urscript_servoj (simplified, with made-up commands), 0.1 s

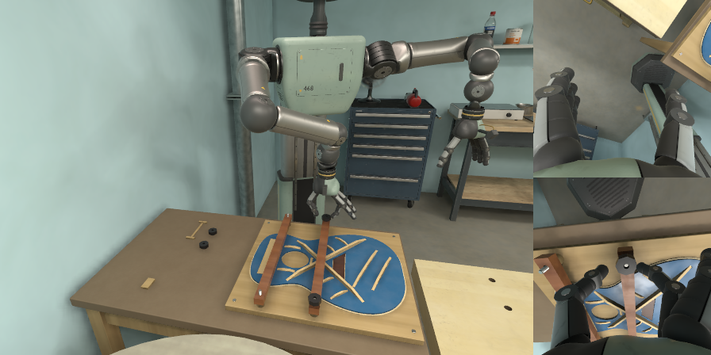R joints 76 11 -115 118 -71 -25 130, 295 -30 87, 0 0 -100, 43 90 0, 41, tips 0 -30 144, 23 102 129, 0 29 146, -23 102 130. L joints 133 81 -137 127 -84 3 -137, 371 415 275, -1 1 -100, 0 -100 -1, 126, tips 0 76 145, 23 -74 147, 0 -74 147, -23 -74 147. Torso joints 929. Base. Camera 1226 -391 670, -90 15 -41, 17 98 -3
right: servoj([1.3259, 0.2000, -2.0132, 2.0538, -1.2375, -0.4426, 2.2730])
right: rq_move(172)
right: set_thumb([0.000, -0.030, 0.144])
right: set_index([0.023, 0.102, 0.129])
right: set_middle([0.000, 0.029, 0.146])
right: set_ring([-0.023, 0.102, 0.130])
left: servoj([2.3294, 1.4082, -2.3921, 2.2093, -1.4576, 0.0471, -2.3866])
left: rq_move(0)
left: set_thumb([0.000, 0.076, 0.145])
left: set_index([0.023, -0.074, 0.147])
left: set_middle([0.000, -0.074, 0.147])
left: set_ring([-0.023, -0.074, 0.147])
set_torso([0.929])
set_base([0.000, 0.000, 0.0000])

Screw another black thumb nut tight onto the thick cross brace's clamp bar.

right: servoj([1.3706, 0.2907, -2.0387, 2.1505, -1.2235, -0.4472, 2.1841])
right: rq_move(175)
right: set_middle([0.000, 0.028, 0.146])
right: set_ring([-0.023, 0.102, 0.129])
left: servoj([2.3294, 1.4059, -2.3914, 2.2120, -1.4576, 0.0476, -2.3823])
set_base([0.000, 0.000, 0.0003])
